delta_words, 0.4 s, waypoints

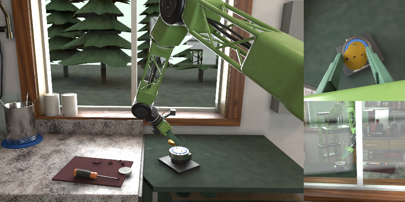R 113 456 1104, 61 76 24, 37 -1 -93, 51. Base. Camera 581, 0 24 97, 100 -1 0

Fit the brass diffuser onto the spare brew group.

R right 27 down 15 away 9 ccw 10 close 11 B500500500
